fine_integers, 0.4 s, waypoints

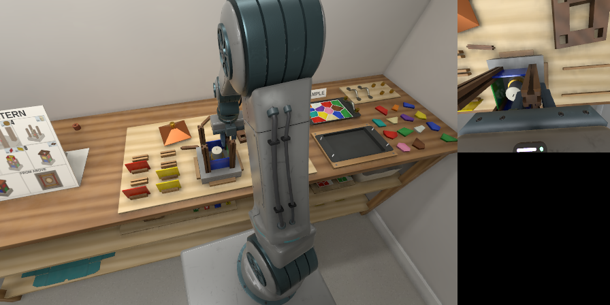R 469 -12 121, 0 0 -100, -6 -100 0, 26. Camera -4 128 682, 60 -18 -78, -29 -96 0
46926,-1168,12135,31382,-897,53,2588

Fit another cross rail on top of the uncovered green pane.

46931,-1147,13801,31381,-899,82,2580
